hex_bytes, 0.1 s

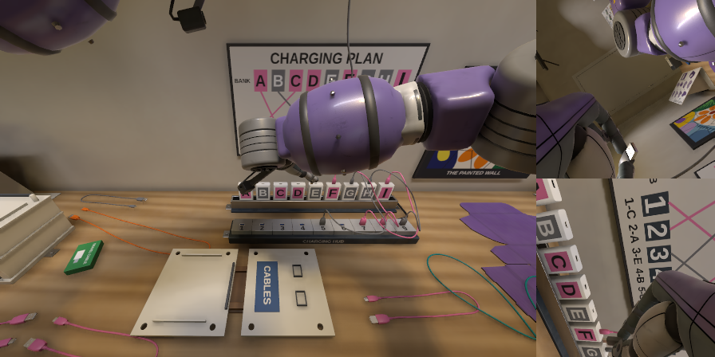R 109 250 404, 71 69 14, -10 -10 99, 0, tips 15 38 125, 16 56 127, 6 44 75, -10 40 67. L 96 -89 337, 62 5 79, -79 0 62, 4, tips 17 -33 107, 18 -59 108, 6 -45 63, -10 -43 57. Base. Head 0 33. Camera 441, 0 54 84, 100 0 0

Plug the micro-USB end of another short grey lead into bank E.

800800800800800800FFF8058367E980A7CF7EA8078037E28008007F3800800800800800800FFF800800800800800800800800800800800800800800800800800
